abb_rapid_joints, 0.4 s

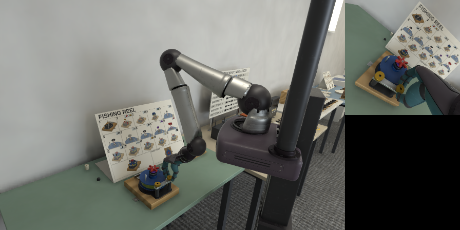R joints 1 73 20 134 34 -71 -2, 351 47 105, 4 -1 -100, 91 -41 4, 19, tips 15 29 125, 23 63 125, 7 62 125, -10 41 57, -22 42 51. Torso joints 939. Base. Camera 17 856 732, 36 -86 -35, -91 -41 6
MoveAbsJ [1.4,73.2,19.7,134.0,34.1,-71.0,-2.3], vmax, fine, tool0;
g_MoveTo 18.8;
Set_thumb [14.8,29.0,124.6];
Set_index [23.3,63.4,124.6];
Set_middle [6.5,62.1,125.1];
Set_ring [-9.9,41.5,56.6];
Set_little [-22.0,41.6,51.5];
Set_torso [938.8];
Set_base [0.0,0.0,0.0];

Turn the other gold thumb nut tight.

MoveAbsJ [5.5,76.9,37.6,117.8,83.6,-77.0,8.7], vmax, fine, tool0;
g_MoveTo 3.7;
Set_thumb [17.1,41.7,121.2];
Set_index [22.8,61.1,124.2];
Set_middle [6.2,58.0,123.6];
Set_ring [-9.9,42.8,55.9];
Set_little [-22.0,41.6,50.5];
Set_torso [937.9];
Set_base [0.2,-0.1,0.0];
